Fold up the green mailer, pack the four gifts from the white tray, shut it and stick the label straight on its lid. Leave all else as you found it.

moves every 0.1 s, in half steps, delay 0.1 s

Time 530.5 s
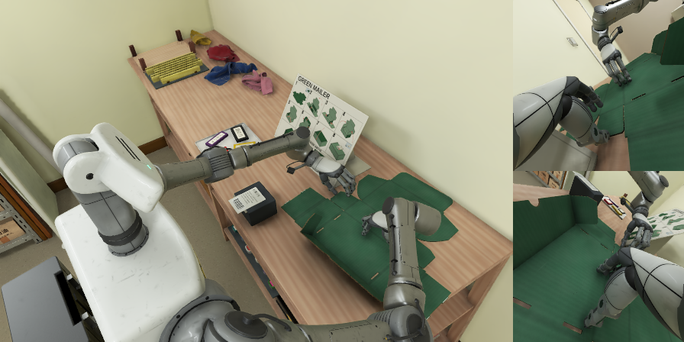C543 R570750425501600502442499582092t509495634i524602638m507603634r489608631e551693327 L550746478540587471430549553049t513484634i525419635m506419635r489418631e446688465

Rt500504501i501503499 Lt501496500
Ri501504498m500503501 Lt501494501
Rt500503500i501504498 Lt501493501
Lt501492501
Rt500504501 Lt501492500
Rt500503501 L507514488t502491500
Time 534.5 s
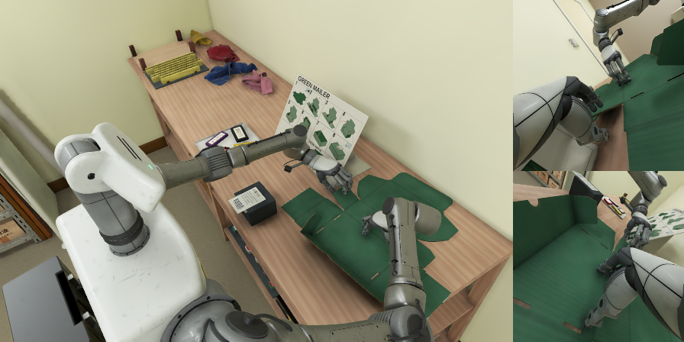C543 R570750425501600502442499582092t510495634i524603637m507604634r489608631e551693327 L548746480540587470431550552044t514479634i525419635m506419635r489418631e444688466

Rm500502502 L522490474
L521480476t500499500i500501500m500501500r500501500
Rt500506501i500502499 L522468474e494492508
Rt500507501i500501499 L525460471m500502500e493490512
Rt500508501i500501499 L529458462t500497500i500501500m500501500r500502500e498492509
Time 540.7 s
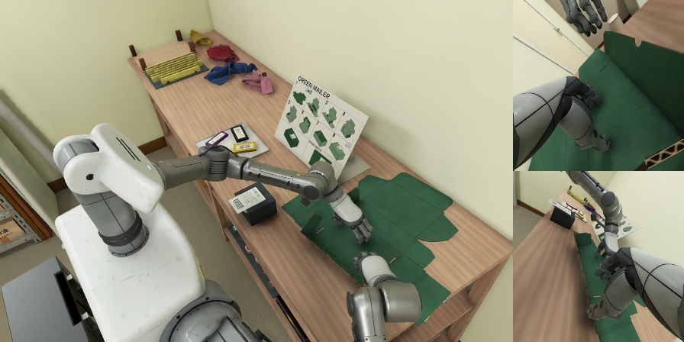C543 R548732378498595530493470595063t512511634i525590635m506590635r489591631e526710257 L550749435516598508438503578073t511494634i525405636m506404635r489403631e444687467

R521552499536498502500e467504470 Lt500502500i502490499
R531548509530498503500e490500490
R544536521520498503500r500501500e516496512 Li502489499
R552524530512498501500t500501500i500498500m500498500r500499500e535492530
R548502539507492500500t500505500m500499500e548490542 Li502489499
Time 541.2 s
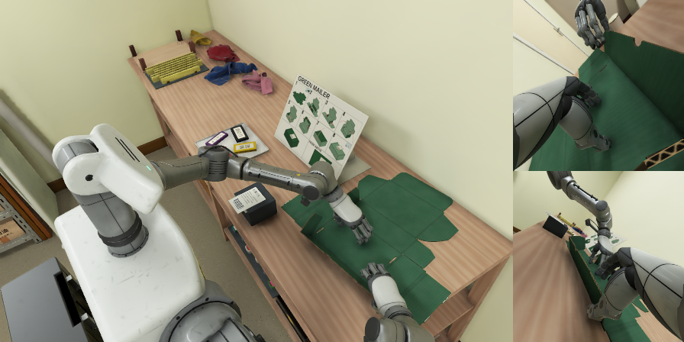C543 R556742381495584554492446584063t512511634i525591635m506591635r489591631e526709257 L550750435516598509438503578073t511494634i525405636m506404635r489403631e444686466

R541486542504486501500t501510500i500495500m500497500r500497500 Lt500503500
R531474549503482500500t501518498i500492499m500496499r500495500 Li502488499
R519472555503482500500t501519498i500491499m500495499
R503476558503482502500t500497500i500501500m500498500r500498500
R490482556503482502500i500502501m500499501r500499500 Li502487499
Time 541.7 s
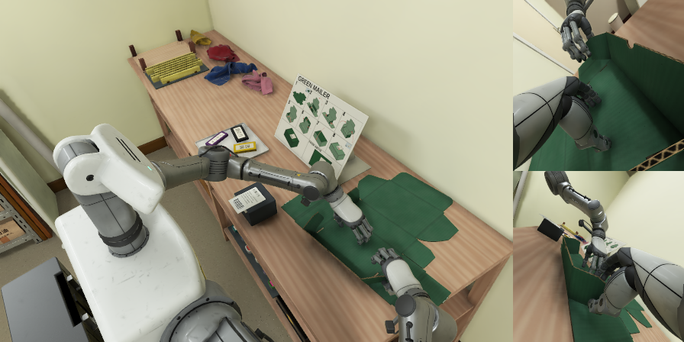C543 R563738393487582556481443580041t515526633i525581635m506586634r489586631e538707271 L550750435516598509437503578073t511494634i525405635m506404635r489403631e444686466

R477492553502480501500t498488502
R467500550500476500500t499497500i500499500m500499500r500498500 Lt499503500
R457508540500472500500t500503500r500496500 Li501486499
R451516531500470500500t501511499i500496499m500498499r500494500 Lt499504500
R450522520498470499500t501510500r500496500
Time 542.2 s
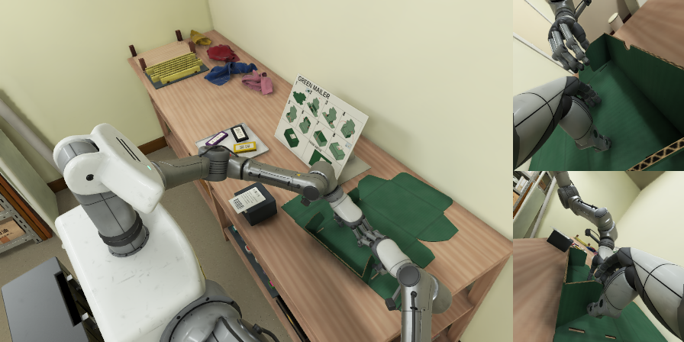C543 R554737405475581553465442573053t513515634i525584635m506585635r489583631e542707285 L550750435515598509437503578073t511494634i525405635m506404635r489403631e444686467

R450524510498472499500t501509499i500496500m500498500r500499500
R456526499499482502500t500508499i500496500m500497500 Li502485499
R465526493t500508499i500495500m500496500 Lt499505500
R479518494t500508499i500495500m500495500
R495506496498500499500t499492501i500503500m500500501
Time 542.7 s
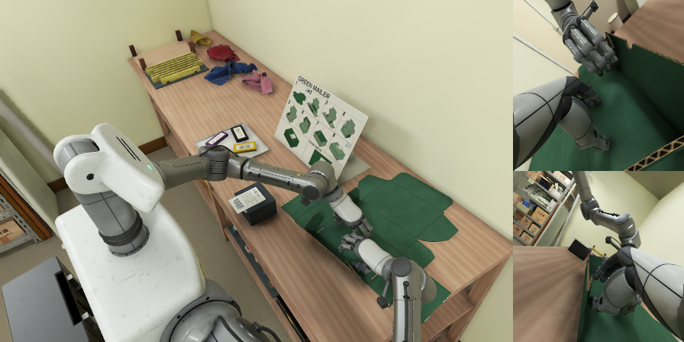C543 R542743406467582548453442567034t515528633i525577635m506581635r489581631e540709288 L550750435516598509438503578074t511494634i525404636m506404635r489403631e444686467

R524492501498506499500t498489502
R552476502497512500500i500504500m500501500r500499500 Li501484498
R570470498497514500500t498491501i500502501m500501500r500501500
R576474493497516498500t499494500 Lt499505499
R583484490497516498500t500499499i500501500
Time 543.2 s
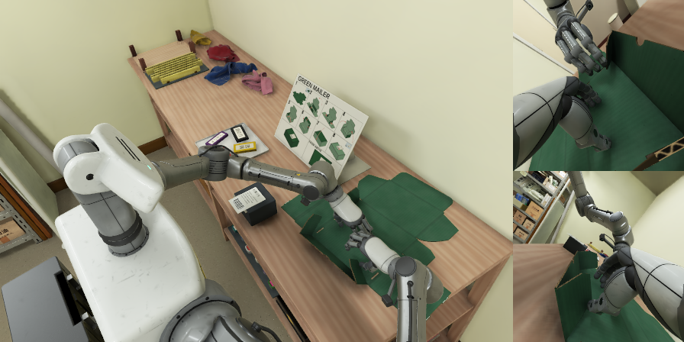C543 R552738406472583548458444571047t513517635i525581636m506581635r489581631e544705287 L550749435516598509438503578074t511494634i525404636m506404635r489403631e444686467

R586494493497514498500t501503499
R590504501498510499500t501505500
R591512507497508500500
R594514509496508499500t500502500e529472545 Lt500502500
R594510506497508498500
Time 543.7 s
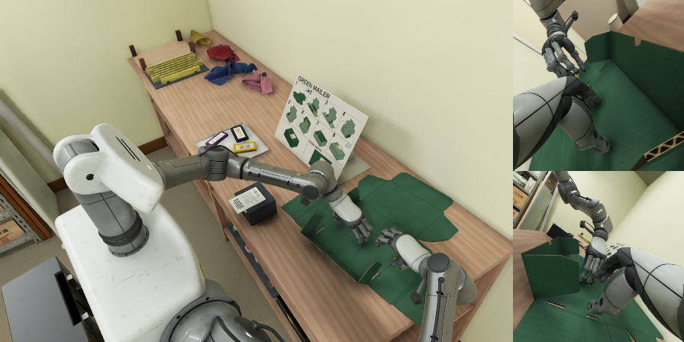C543 R575738406477584549465446577045t513520634i525581635m506581635r489582631e550700294 L550750435516598508438503578076t511496634i525404636m506404635r489403631e444686467

R596506500497506498500 Lt500501500
R594504496497506498500
R592502495495506496500
R581502496497506498500 Lt500501500
R555502497 Lt500500501
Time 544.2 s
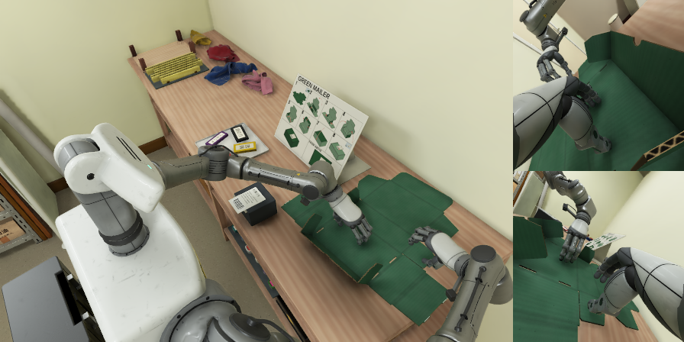C543 R599739405481586548468449580045t514520634i525581635m506581635r489582631e557691309 L550750435516598508438503578076t511496634i525404636m506404635r489403631e444686467

R528502496498502499500 Li501485497
R511502499 Lt500499500
Li501494499
Lt501488500i500513502m500502500
Lt501477500i499521503m500505500
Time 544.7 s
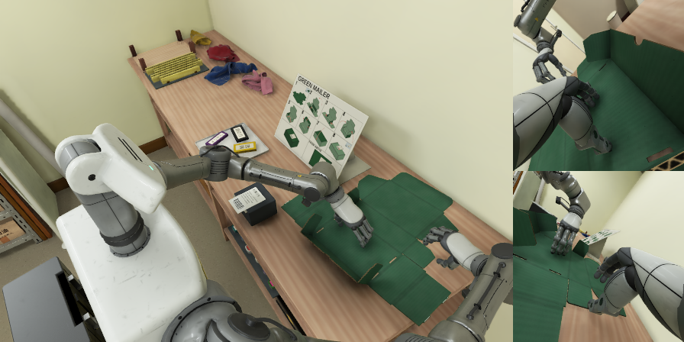C543 R605739405482586547469449580045t514520634i525581635m506581635r489582631e558688311 L550750435515598510438501578084t511499633i525393633m507405635r489403631e445686466

Lt502473499i499524502m500506499
L496534505504498505500t501475500i499523502m500505500
Lt501479500i499521502m500501500
Lt500487500i499518502m500498501
R499502502 L494536505t500491500i499515502m500496500
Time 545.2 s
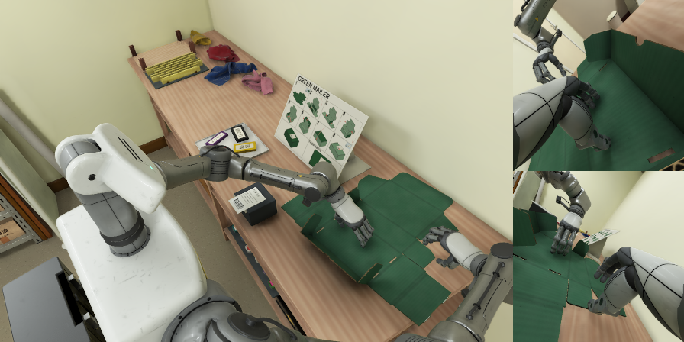C543 R605739405482586547469449580045t514520634i525581635m506581635r489582631e558688311 L550750435514598511437501578075t512493634i526394634m506410635r489403631e445686466

Lt500494500i499514502
Lt500496500i499513502m500497500
Lt500497500i499512501
R499510502 Lt500498500i499511501m500498500
R496526505 Lt500499500
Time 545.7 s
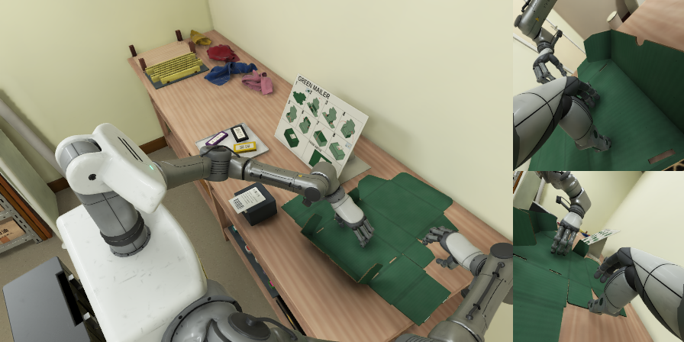C543 R604740405482586547469449580045t514520634i525581635m506581635r489582631e558689311 L550750434515598510438501578078t511494633i526395634m507405635r489403631e445686466

R496538509 Li499510502
R496538509
R494528511 Lt500499501
R490514513 Li499509502
R488508516
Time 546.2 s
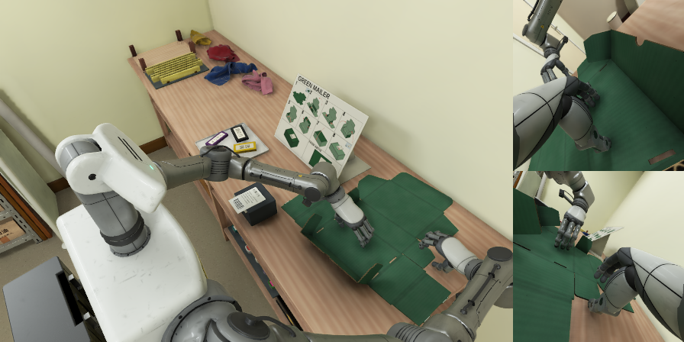C543 R603747407482586548469449580043t514522634i525581635m506581635r489582631e557689317 L550750434515598510438501578078t511494634i525395634m507404635r489403631e445686466

R485508519t500497500
R485506519 Lt500496500i500510501
R485506519t499496501 Lt500492500i499513501m500502500
R484506518 Lt500491500
R486506515 Lt500492500
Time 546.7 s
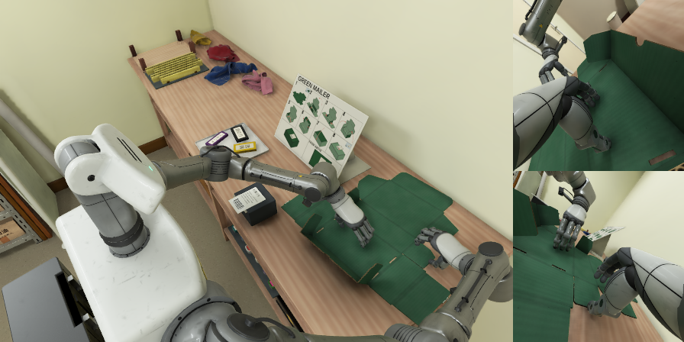C543 R601746410483587547468450581050t513515634i525581635m506581635r489582631e556690317 L551750434515598510438501578078t511495634i525396634m507406635r489403631e445686466

R489498511500500503500t501504500 Lt500494500i500511502m500499500
R487486513t501506500e503500490 Lt500495500
R486470515t502509500 Lt500496501i500510502
R484456518t502513500 Lt500498501
R480452523t503517499
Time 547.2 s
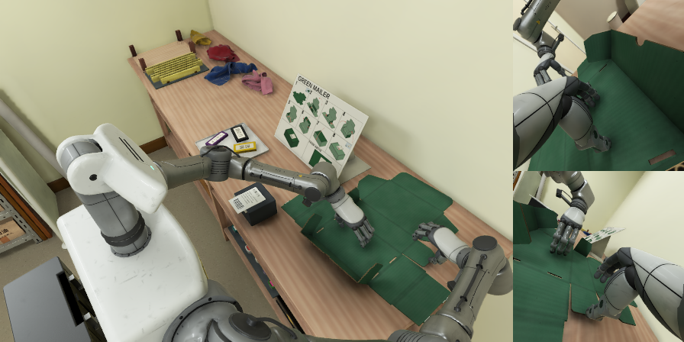C543 R599740412483587546468451581057t512508635i525581635m506581635r489582631e557690313 L551750434514598510438501578078t511494634i526395634m507405635r489403631e445686466

R475454529t503520499 Li499509501m500499500
R475466529t504523498 Lt500495500i499510501m500500501
Rt504525497 Lt500491500i499512501m500501500
R495500504t504524497 Lt500490500i499513502m500502500
R509504484t504521497 Lt500491500i499513502
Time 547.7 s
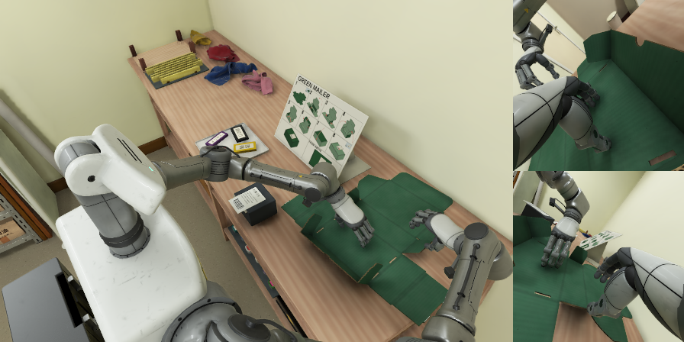C543 R597731415483587546468451581040t514525633i525581635m506581635r489582631e558689311 L550750434515598510438501578078t511494634i525395634m507405635r489403631e445686466

R523518470 Lt500494500i499512502
R533542460t500499501 Lt500496500i499512502m500499500
R528554464t498488502 Lt500498500i499512502
R513548483t497486502 Lt500499500
R504536495 Li499510501m500499500
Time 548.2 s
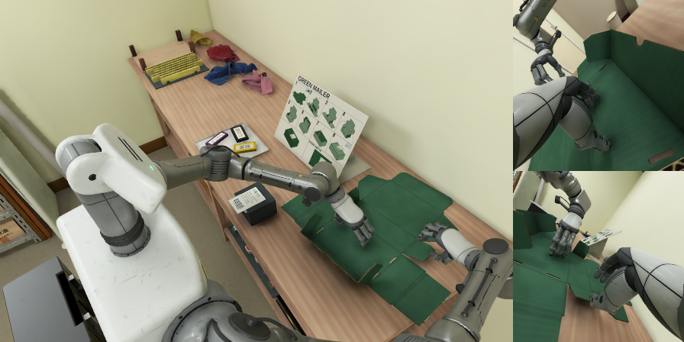C543 R603741407482586547469449580039t515526633i525581635m506581635r489582631e557690313 L550750435515598510438501578078t511494633i525395634m507405635r489403631e445686466

R500532500t499495501
R499526502 Lt500499500
R500514503 Lt500499501m500499500
hold
hold
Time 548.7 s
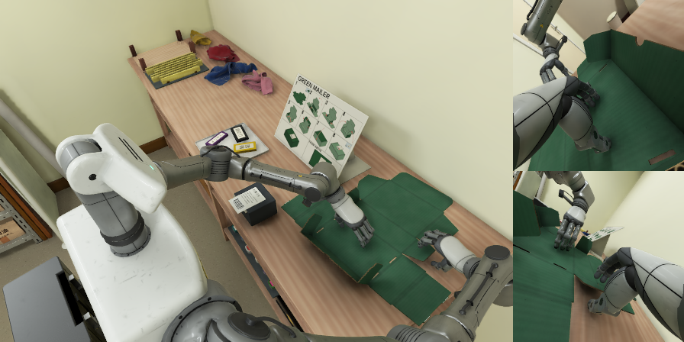C543 R603746407482586547469449581044t514520634i525581635m506581635r489582631e557690316 L550750434514598510438501578079t511494633i525395633m507404635r489403631e445686466

hold
R493502512 Lt500499500
R486502525
R483494529 Li500509502
R483480529t500501500i500499500m500499500r500499500e502496501
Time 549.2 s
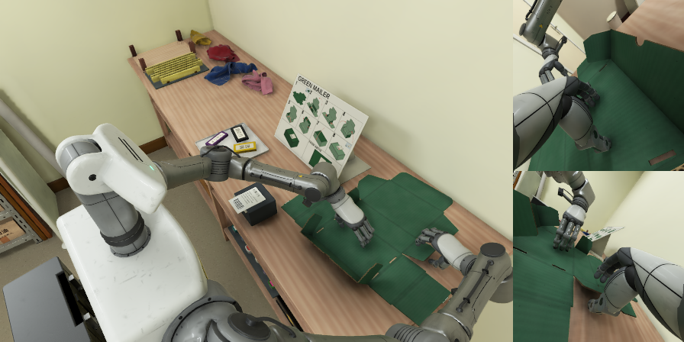C543 R601746411482586547469450581044t514520634i525581635m506581635r489582631e556690317 L551750434515598510438501578079t511495633i525395633m507404635r489403631e445686466

R481466528e504496491
R478454529t500502500m500498500r500498500e505500486
R471456538t500503500m500499500r500496500
R464462548t501510498i500496499m500498499r500495500
R456480557t502520496i499491499m500495499
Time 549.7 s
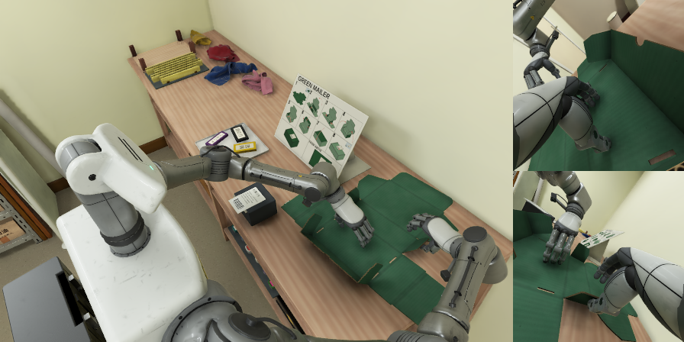C543 R594736419482587547469450581041t514522634i525580635m506579635r489578631e556691314 L550750434515598510438501578079t511494633i525395634m507404635r489403631e445686466

R454500560t502522494i499490498m500495498
R458520558t501519495i499491499m500495499
R460536552t499504499i500499500m500499500
R467552543t498499501i500498500m500497500r500499500
R474560533t496480506i501506502m500501502
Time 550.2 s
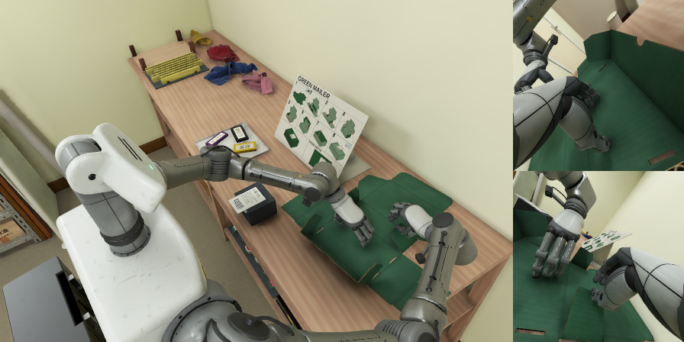C543 R583741433482586547469450581014t517541630i524570634m506574634r489576631e551694324 L550750434515598510438501578079t511494633i525395634m507404635r489403631e445686466

R485542519t496479505m500501501
R495512506t496478503m500503501r500501500
R506478492t496476502i501506500m500505500r500505500e515492487
R516450482t495473501i500506500m500507500r500507500
R527436468t497480500m500505500
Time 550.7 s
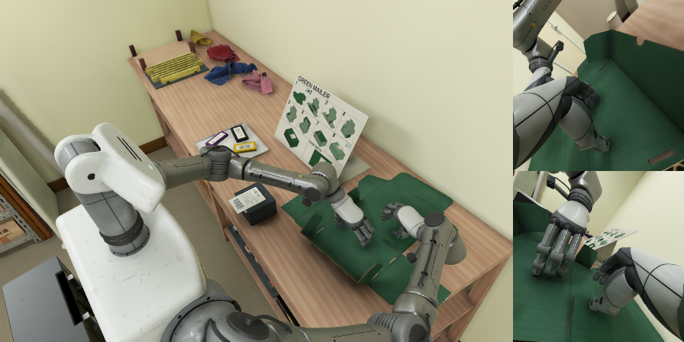C543 R583740434482587547469450581048t513514635i525579635m506579635r489579631e552693323 L550750434515598510438501578078t511494633i525395634m507404635r489403631e445686466

R533442457500498500500t499490499i500503500
R539460449t501506500
R540476450t502513500
R531488463t502514500
R516494482
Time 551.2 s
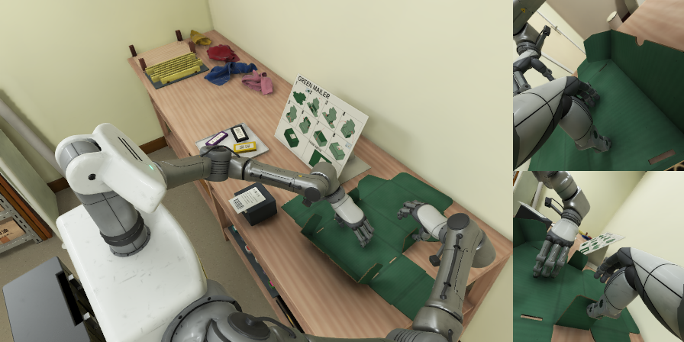C543 R592730422482587547468450580049t513516634i525581635m506581635r489582631e557690314 L550750434515598510438501578079t511494633i526395634m507404635r489403631e445686466

R505498496
hold
hold
hold
R509500459502488501500
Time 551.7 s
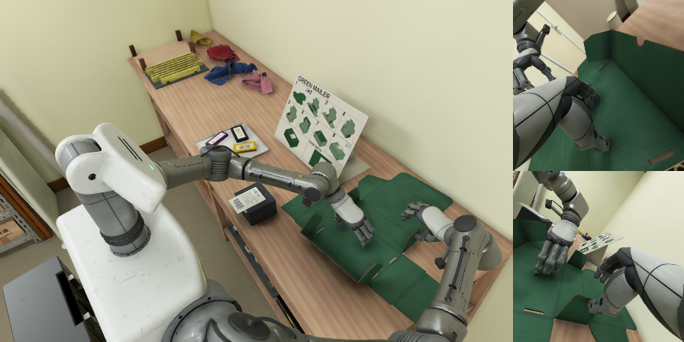C543 R593730422482587547468450580045t514520634i525581635m506581635r489582631e557690314 L550750434515598510438501578079t511494633i526395634m507404635r489403631e445686466

R519498416503474502500
R523500394505468504500
R517504395505470504500
R506516396505480504500e510492457
R497526399504492505500
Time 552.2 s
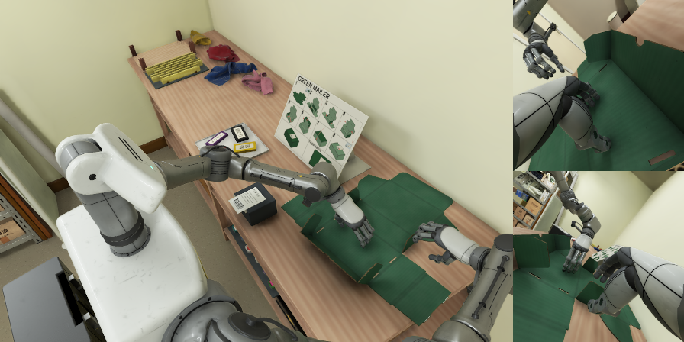C543 R596731397470584545452446569045t514520634i525582635m506581635r489582631e560687306 L550750434515598510438501578079t511494633i526395634m507404635r489403631e445686466

R489534399504500505500
R485540401506502505500
R485544408506502505500
R485542421505502506500
R487542445
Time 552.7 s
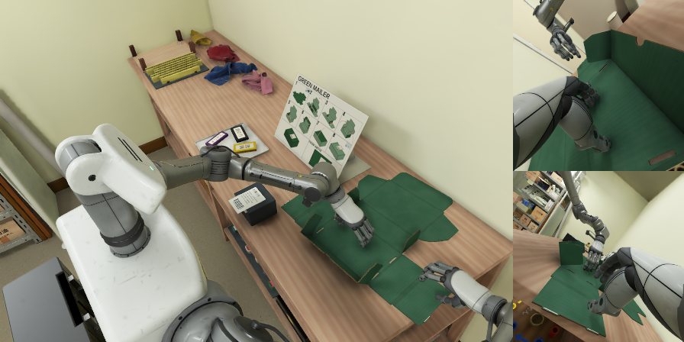C543 R592741372468580550456440567045t514520634i525582635m506581635r489582631e554694286 L550750434515598510438501578079t511494633i525395634m507404635r489403631e445686466

R487542470502500501500
R488528493
R488510509
R491500516
R489500517
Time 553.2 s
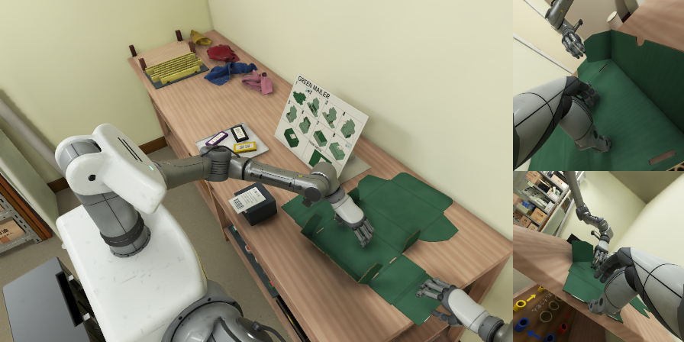C543 R590746369468580551456440567046t513518634i525581635m506581635r489582631e552697284 L550750434515598510438501578079t511494633i525395634m507404635r489403631e445686466

R487502517
R485504519t501504500
R488504519500500503500t501507500
R489502517t501509500
R489490517t502512500e503498500
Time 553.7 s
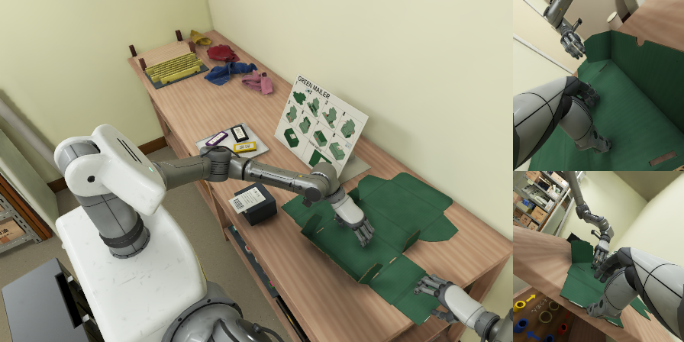C543 R589745371468581550456441568052t512513634i525581635m506581635r489582631e551697283 L551750434515598510438502578079t511495633i525396634m507404635r489403631e445686466

R487476517t502513499
R484460521t503517499
R483452525503498502500t504522498
R478452531t504526498
R475456536t505528497
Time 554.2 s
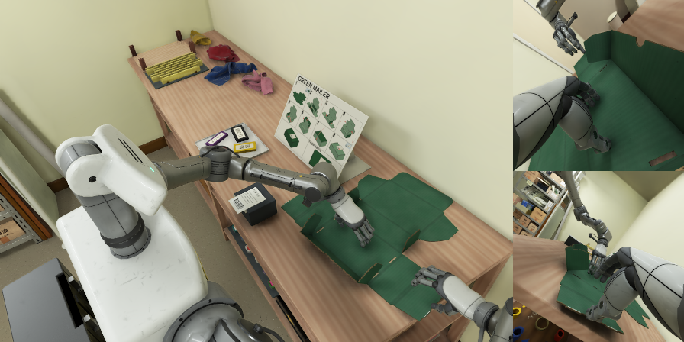C543 R586735374468581549456442568057t512508634i525581635m506581635r489582631e552695279 L550750434515598510438502578080t511497633i525398634m507404635r489403631e445686466

R478474529505498504500t505530497
R487494517t505531496
R505502494t504521497
R523502470t501508499
R534522456502502501500t500500501
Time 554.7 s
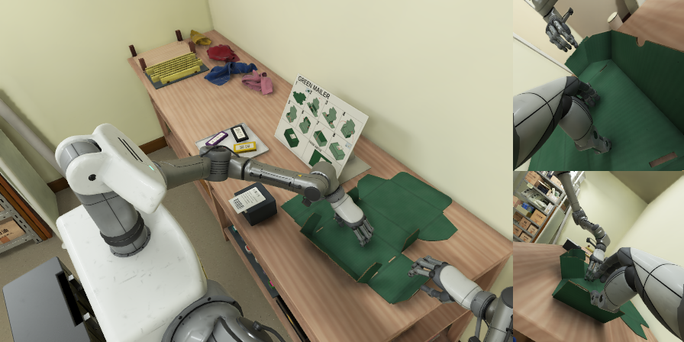C543 R586731374467580550455440567027t517538631i525581635m506581635r489582631e553694279 L550750435515598510438502578079t511496633i525397634m507404635r489403631e445686466

R534550456t499495501
R521556473t498489502
R509544492t497485502e504500521
R502538501t498487502
R502534501
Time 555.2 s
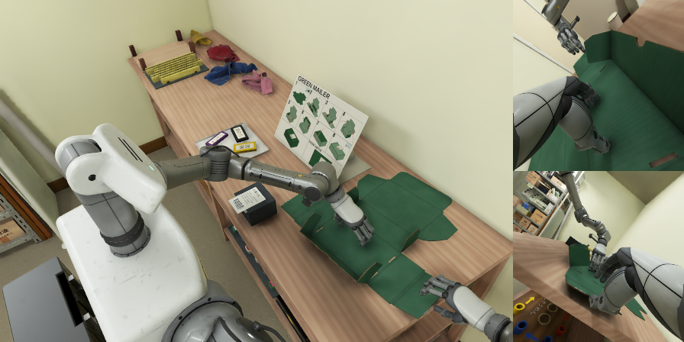C543 R591743367467580551456439566041t514524634i525581635m506581635r489582631e553695282 L550750435515598510438502578080t511496633i525397634m507404635r489403631e445686466

R502522501t499496500
Rt500498500
hold
R499500502
R500498503
R509484512
